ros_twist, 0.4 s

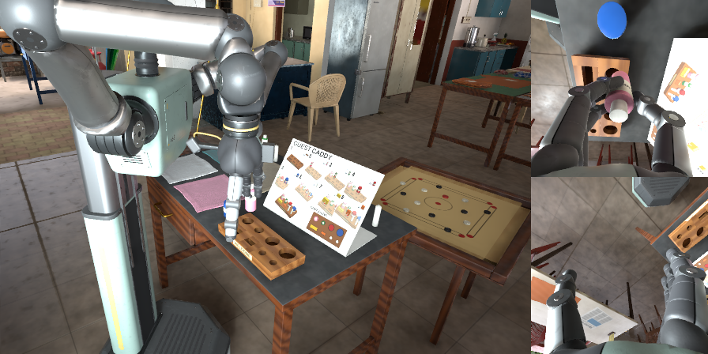R 410 -436 1219, 0 0 -100, 0 100 0, 126, tips 0 -75 145, 23 74 147, 0 74 147, -23 74 147. L 339 116 952, 1 0 -100, 71 71 1, 34, tips 0 26 145, 23 -3 144, 0 -25 147, -23 -16 147. Base. Camera 517 -987 1565, -10 89 -45, 99 13 4

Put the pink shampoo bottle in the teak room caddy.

right_twist: {linear: {x: 0.000, y: -0.001, z: 0.000}, angular: {x: 0.00, y: 0.00, z: 0.00}}
right_gripper: {position: 0.126}
right_thumb: {thumb_x: 0.000, thumb_y: 0.000, thumb_z: 0.000}
right_index: {index_x: 0.000, index_y: 0.000, index_z: 0.000}
right_middle: {middle_x: 0.000, middle_y: 0.000, middle_z: 0.000}
right_ring: {ring_x: 0.000, ring_y: 0.000, ring_z: 0.000}
left_twist: {linear: {x: -0.006, y: -0.048, z: -0.075}, angular: {x: 0.00, y: 0.00, z: 0.00}}
left_gripper: {position: 0.019}
left_thumb: {thumb_x: 0.000, thumb_y: 0.000, thumb_z: 0.000}
left_index: {index_x: 0.000, index_y: 0.000, index_z: 0.000}
left_middle: {middle_x: 0.000, middle_y: 0.000, middle_z: 0.000}
left_ring: {ring_x: 0.000, ring_y: 0.000, ring_z: 0.000}
cmd_vel: {linear: {x: 0.000, y: 0.000}, angular: {z: 0.000}}
